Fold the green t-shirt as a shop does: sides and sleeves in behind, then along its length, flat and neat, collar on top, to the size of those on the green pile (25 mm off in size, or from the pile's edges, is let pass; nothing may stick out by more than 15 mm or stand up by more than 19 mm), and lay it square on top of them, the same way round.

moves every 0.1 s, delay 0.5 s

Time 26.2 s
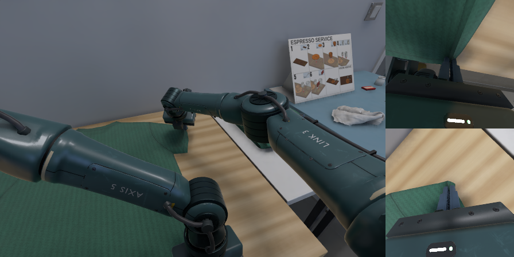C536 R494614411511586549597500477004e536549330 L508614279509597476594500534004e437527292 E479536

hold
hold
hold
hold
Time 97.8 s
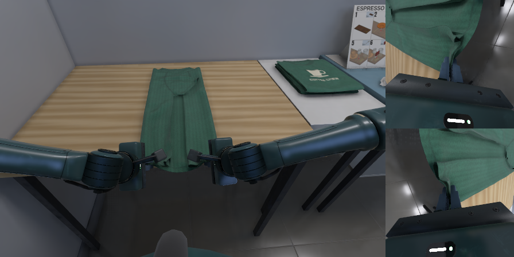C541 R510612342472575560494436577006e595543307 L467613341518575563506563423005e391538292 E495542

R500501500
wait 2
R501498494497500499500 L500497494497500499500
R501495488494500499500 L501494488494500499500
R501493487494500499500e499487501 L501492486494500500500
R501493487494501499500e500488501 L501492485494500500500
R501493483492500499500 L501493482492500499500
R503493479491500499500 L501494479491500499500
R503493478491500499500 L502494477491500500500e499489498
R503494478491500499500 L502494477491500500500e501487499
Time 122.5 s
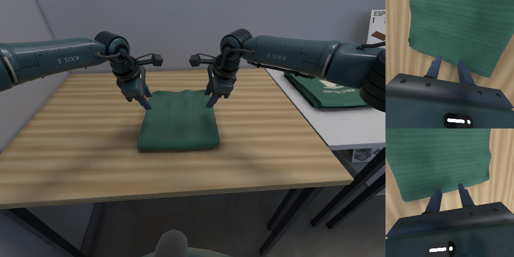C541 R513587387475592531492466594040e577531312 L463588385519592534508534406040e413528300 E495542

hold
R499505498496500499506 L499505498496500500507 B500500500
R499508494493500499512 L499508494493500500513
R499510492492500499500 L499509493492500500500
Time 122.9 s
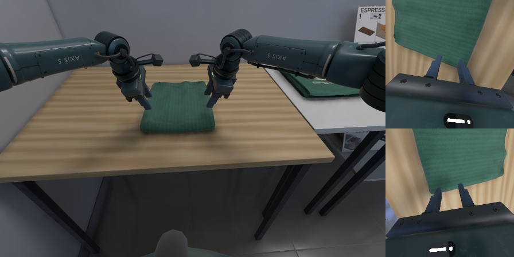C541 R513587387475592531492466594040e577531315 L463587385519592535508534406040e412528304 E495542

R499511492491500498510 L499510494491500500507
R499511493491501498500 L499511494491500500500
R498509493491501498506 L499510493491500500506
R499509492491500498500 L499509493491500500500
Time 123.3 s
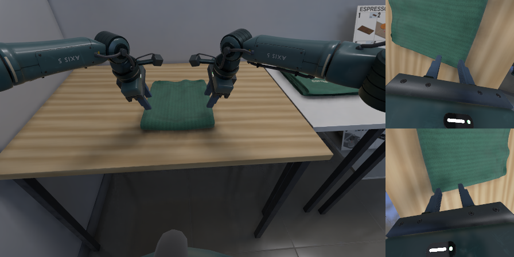C542 R513588386475593529492468595040e576531315 L463588384519593532508531405043e413528303 E495542

R499510492492500499507 L499510493491500500507
R499510493492500499500 L498510493491500500500
R499510493491500498506 L498510493492500500506
R499510493491500498500 L499510493492500500500
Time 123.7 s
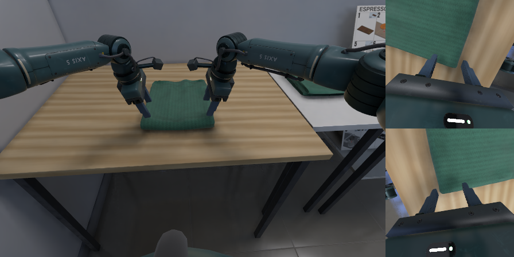C542 R512593383478596515492483598063e570534316 L462593381519596519508517402063e417532305 E495542

R499509493492501498500 L499508494492500500500
R499506495495500499500 L500505496495500500500
L500502499498500500500
R500500500500500500500
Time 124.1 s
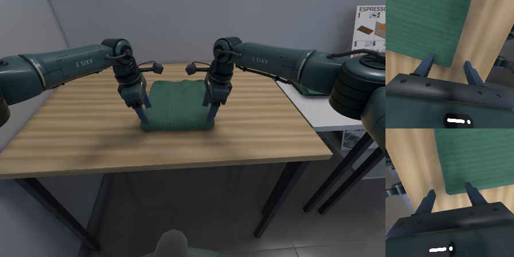C541 R511597379480598502492496600076e565537317 L462598378519598505508504400076e422535307 E495542

hold
hold
R500503500 L500504501
R500507501 L499508502
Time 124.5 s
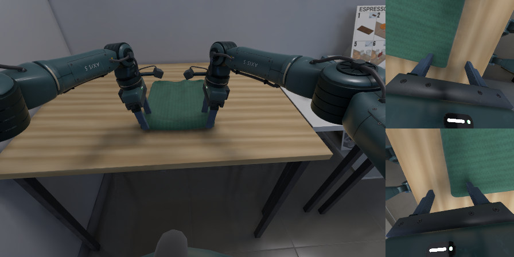C542 R511601377482598493492506600078e561539318 L461601376520598496508495400078e426538308 E495542

R500510501 L500510503
R500509501 L500509503
R500509501 L500508503
R500509501501500500500 L499509503
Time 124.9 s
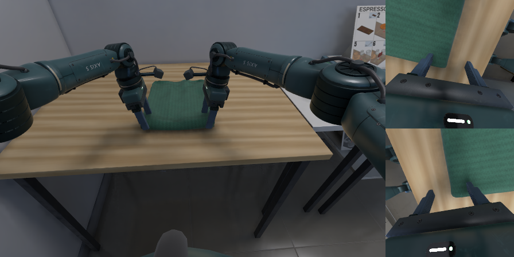C541 R511601377481598493492506600078e561539318 L461601376520598496508494400078e426538308 E495542

R500509501 L500510503
R501508501 L500509502501500500500
R500505500 L500505501
R500502500
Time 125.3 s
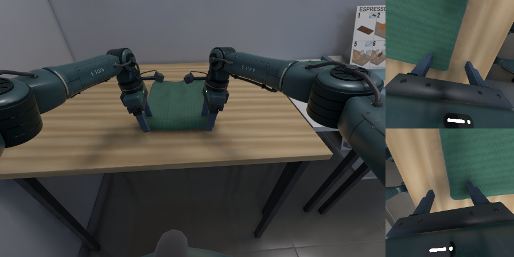C541 R511604377482598493492506600078e560541318 L461605377520598496508494400078e429540308 E495542

hold
hold
hold
hold
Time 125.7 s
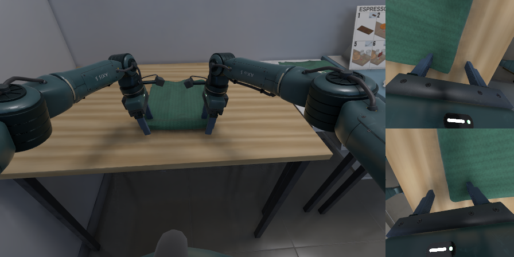C541 R511608378482598494492505600078e559543318 L461609378520598497508495400078e431543308 E495542

hold
R500502500 L500501501
R500503500 L500503501
R500503500
R500502500 L500503499
R500503500 L500503499
R500503500
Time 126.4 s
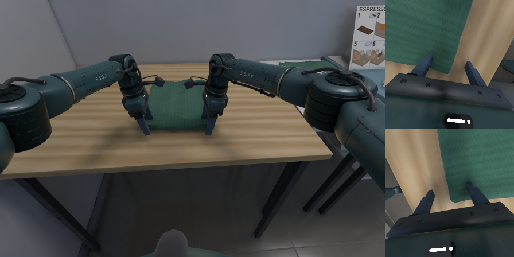C541 R511609378482598494492505600078e559543318 L461609379520598497508495400078e431543308 E495542

R500502500 L500502500
R500502500 L500502500
L500502500
R500502500 L500502500
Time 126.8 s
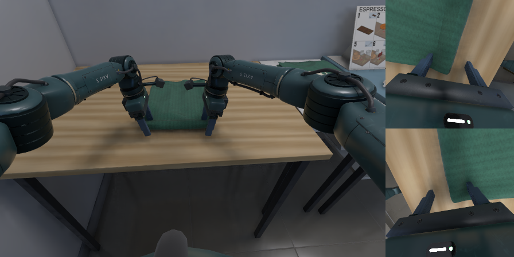C541 R511609378481598494492505600078e559544318 L461610378520598497508495400078e432544308 E495542

L500503500
R500503500
hold
hold
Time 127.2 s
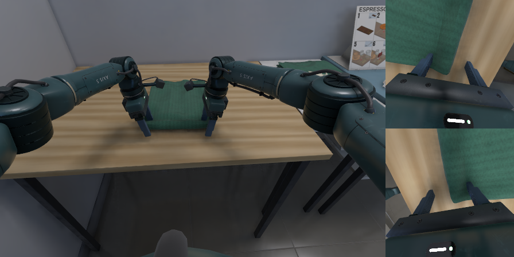C541 R511610378481598494492504600078e559544318 L461610379520598497508496400078e431544309 E495542

L500502500
hold
L500503500
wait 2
R500503500
hold
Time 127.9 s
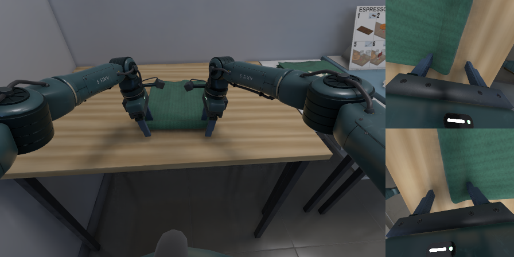C541 R511610378481598494492504600078e559544318 L461610379520598497508496400078e432544309 E495542

L500503500
hold
hold
hold
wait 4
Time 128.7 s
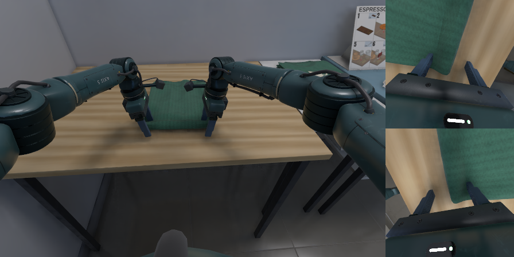C541 R511610378481598495492504600078e559544318 L461611379519598498508496400078e432545309 E495542

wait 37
R500503498 L500503497
R501503492498501500500 L501502491498500500500
R501502487 L501502485
R502503484 L501503482
R502503483 L501503481
R502503483 L501503481
R501503484 L501503481
R501503484 L501503481
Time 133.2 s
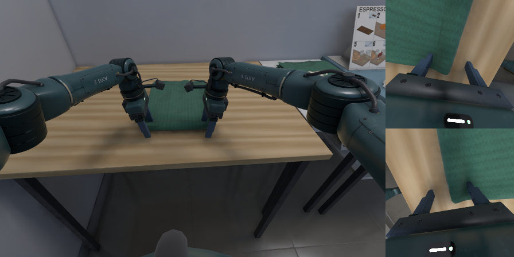C541 R511610376481598494493505600078e561544318 L461611377519598497508495400078e429544308 E495542

R502503483 L501503482
R502503483 L501503482
R502503484 L502503481
R502503484 L501503481
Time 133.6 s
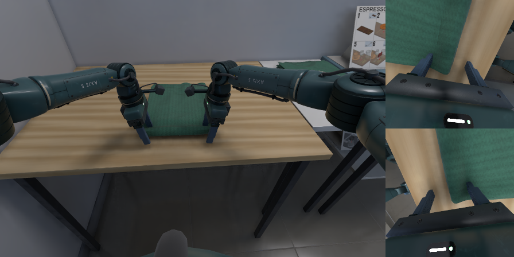C541 R512610370481598494493504600078e568543317 L462611369519598497508496400078e419541306 E495542

R502503483 L501503481
R502503483 L501503482
R501504483 L501503482
R502504484 L501503481
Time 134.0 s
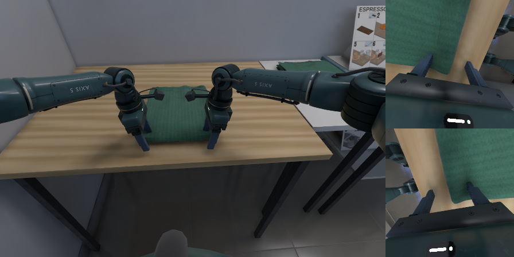C541 R512610363481598494493504600078e574542316 L462611362520598497508496400078e411539304 E495542

R502503484 L501503481
R502503483 L501503481
R501504484500500500500 L501504483500500501500
R501505488504500501500 L500505487504500501500
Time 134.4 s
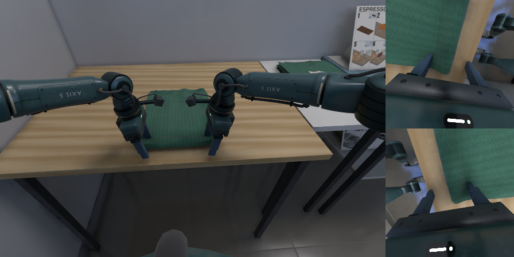C541 R513610356481598494493504600078e580541314 L463611354520598497508496400078e405537301 E495542

R502506491508500501500 L500506490508500501500
R502505492509500501500 L500506491509500501500
R501505492510500501500 L500505492510500501500
R500505493510500501500 L501504492510500501500
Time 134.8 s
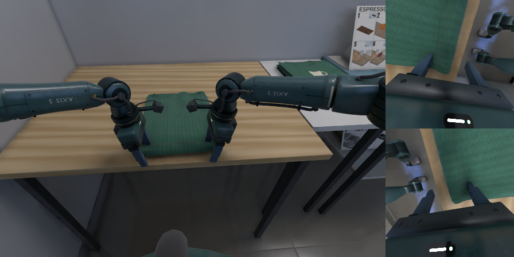C541 R513610350481598495493504600078e583540313 L464611348519598498508496400078e402536299 E495542

R500504493510500501500 L500504493510500501500
R501503493511500501500 L500504494511500501500
R501503493511500501500 L500504493511499501500
R500504494511500501500 L501503494510500500500
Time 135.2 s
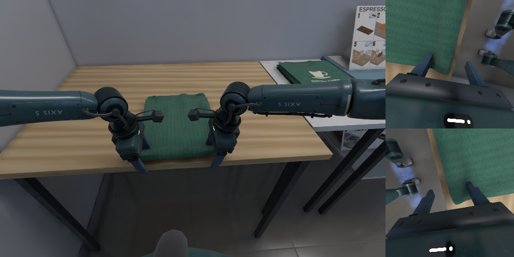C541 R514612347480598508493490599078e589539310 L464612344518598511508510401079e397534296 E495542

R500504495511500501500 L501504494510500500500
R500503495511500501500 L501504495511500501500
R500502495511500501500 L501503495511500501500
R500503495511500501500 L500503495511500501500
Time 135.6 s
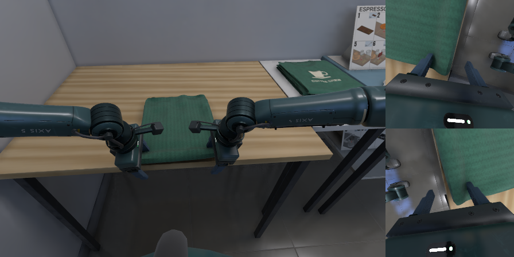C541 R514613343479594527493471596078e594539308 L464613341516594530508529405078e393533293 E495542

R500503495511500501500 L500503496511500501500
R500502495511500501500 L501503496511500501500
R500502496511500501500 L500504496512500501500
R500503496511500501500 L500505496512500501500
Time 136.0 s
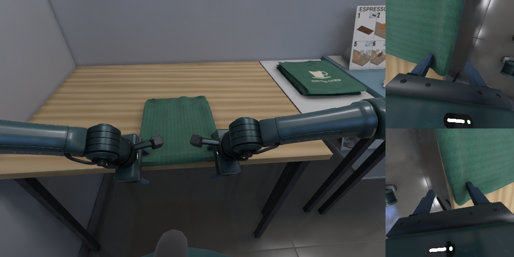C541 R514614341478589541494457590078e595541306 L464615339516589543507542410078e391535291 E495542

R500502496510499501500 L500505496510500501500
L500503498
hold
hold
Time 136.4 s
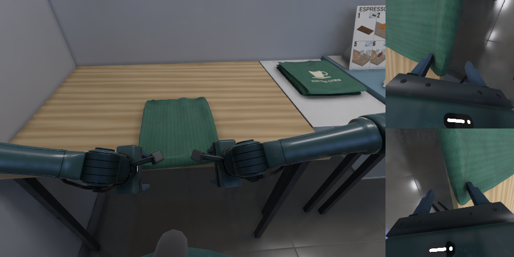C541 R514615339477579557494441580078e597547305 L464616336514579560506559420078e389542290 E495542

hold
R500501500 L500501500
R500502500 L500502500
hold
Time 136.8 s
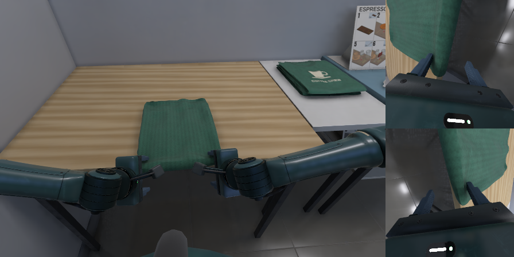C541 R514616338476574563494434575078e598551304 L464618335514574566506566425078e389546289 E495542

R500503500501500500500 L500502501500500499500
R500505501501501500496 L501501501501500499496
L500500502
R499501501500500500491 L500500502500500500489
R500499501 L500499501
R500499501499500500490 L500499500499500500490
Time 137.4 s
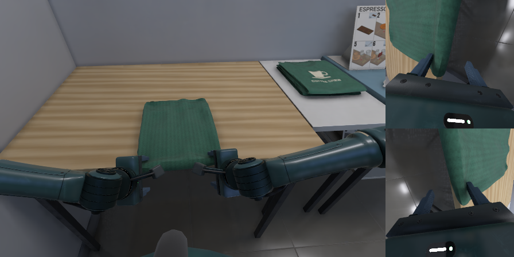C541 R514616338476574563494434575078e598551304 L464618335514573566505566425079e389547289 E495542

R500499501 L500498501
R500499500499500500489 L500499501499500500489
R500498501 L500499501
R500499500498500500490 L500499500498500500489
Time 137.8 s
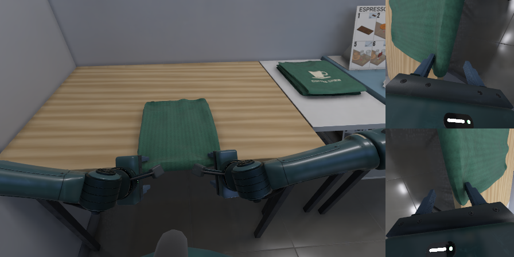C541 R514617339476572565495432573067e597552304 L464617337514572568506568427067e389547289 E495542

R500499501 L500498501
R500499500499500500489 L499499500499500500490
R500497501 L499498501
R501497501499500499489 L500497501499500500490
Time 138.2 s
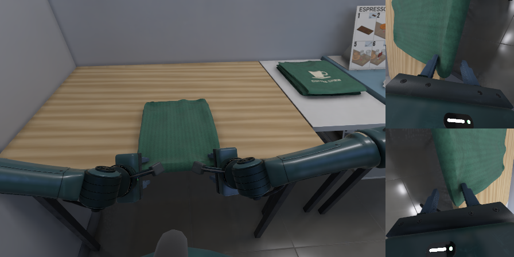C541 R514615340476572565495432573050e597551304 L465616337514572568506568427050e389546289 E495542

R500496502 L500496502
R500496501499500500490 L499496502499500500490
R500497502 L499496502
R500498502500500500496 L500498501500500500496
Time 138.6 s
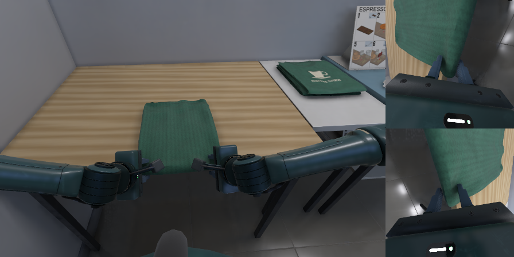C541 R514614340476572565495432573032e598550304 L464614338514572568506568427032e389545289 E495542

hold
hold
R500501501500500500494 L500501501499500500494
R500501501500500500494 L500501501499500500494
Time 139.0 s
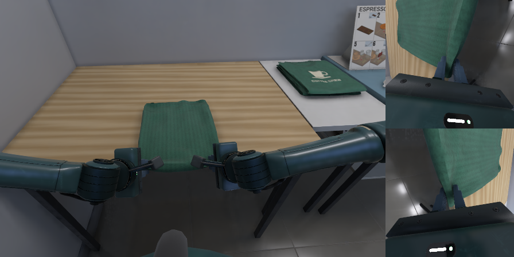C541 R514612341476573564495433574015e598549304 L464612338514573567506567426015e388544289 E495542

R501502500499500500495 L500501500500500500495
R501502500499500500495 L500501500500500500495
hold
hold
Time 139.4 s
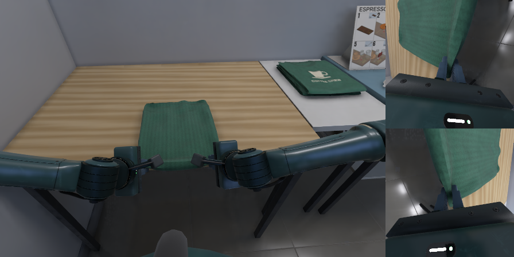C541 R514611341476573565495433574013e598548304 L464612338514573567506567426013e388543289 E495542

hold
hold
hold
hold
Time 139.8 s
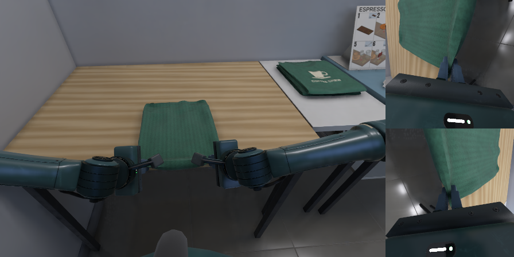C541 R514611341476572565495433574009e598548304 L464612339514573567506567426009e388543289 E495542

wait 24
R500495500497500499500 L499494501498500500500
R501488500495500499500 L499486501496500500500e498483500
R501483501495500499500 L499483501495500500500
R501481502495500499500e501481501 L500481501495500500500
R500476503495500499500e501478501 L499476502495500500500
R500471504495500499500 L499471503494500500500
R501468504494500499500 L499468504493500499500
R500467504494500499500 L499468505494500499500
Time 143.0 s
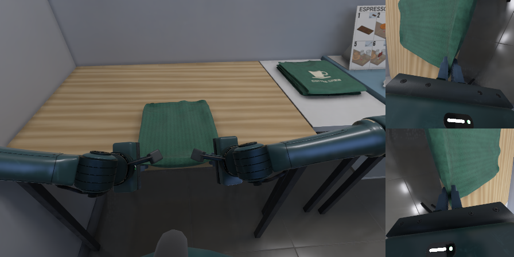C542 R514609341476575562495436576008e598546304 L464609339514575565506565424009e388540288 E495542

R500467505494500499500 L499468504494500500500
R500468504494500499500 L499468504494500500500
R500468504494500499500e499480498 L500468504494500500500
R499469504494500500500e497480498 L499469504494500500500e504481497
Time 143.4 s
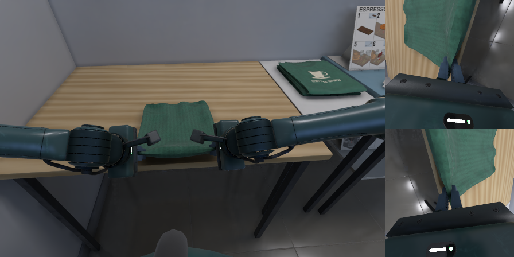C541 R514599342477580556494442581008e599537304 L464599340514580559506558419009e387531288 E495542

R500468505494500500500 L499469504493500500500
R500468505493500499500 L500468504493500499500
R500468504493500499500 L500468504494500499500
R500469504494501499500 L499469504494500500500
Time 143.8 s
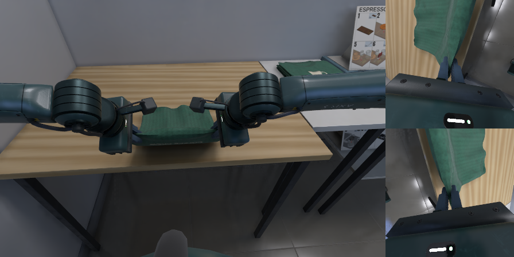C541 R514584344478585548493449586008e599529303 L464584342515585551507551414009e387523286 E495542

R500470504495501499500 L499471504495500500500
R500472504496500499500 L499472504496500500500
R500473504497500500500 L499473504496500500500
R500474504496500500500 L500474504496500500500
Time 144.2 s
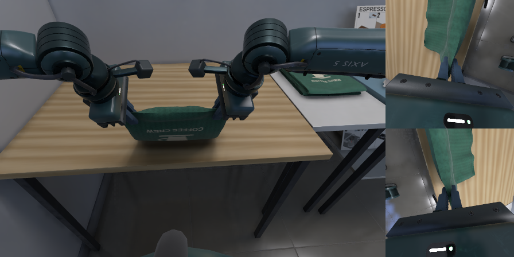C541 R514570346478589540493458590008e597521303 L464570343516589543507542410009e389515285 E495542

R500474504496500499500 L500473504496500500500
R500474504496500499500 L499474504496500500500e509487501
R500473503496500500500 L499473504497500500500
R500473503496500500500 L500473504497500500500
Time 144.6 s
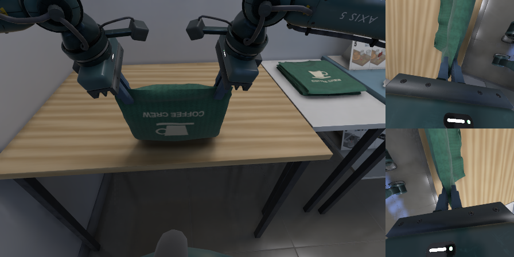C541 R514555348479592532492466594008e594514303 L463555345517592535507534406009e392510285 E495542

R500473504497500499500 L500473504496500500500
R499473504497501499500 L499474504496500500500
R500474504496501500500 L499473504496500500500
R500476503496500500500 L500475503497500500500
